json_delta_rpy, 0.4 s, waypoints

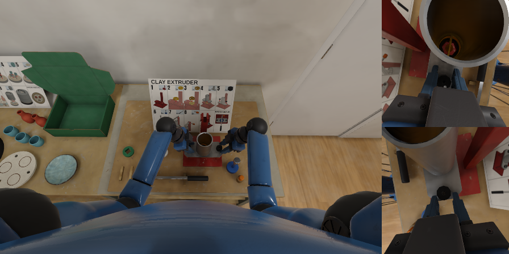R 430 -151 124, 0 42 -91, 100 0 0, 32. L 430 3 125, 0 -42 -91, -100 0 0, 32. Base. Camera 94 -1 940, 48 1 -88, 1 -100 0

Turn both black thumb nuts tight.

{"right": {"position": {"x": 1.9, "y": 29.3, "z": -0.4}, "rotation": {"roll": -0.2, "pitch": 0.0, "yaw": 0.0}}, "left": {"position": {"x": 1.9, "y": 30.3, "z": -0.4}, "rotation": {"roll": -0.2, "pitch": 0.1, "yaw": 0.0}}, "base": {"forward": -0.3, "left": -0.2, "turn_left": 0.0}}
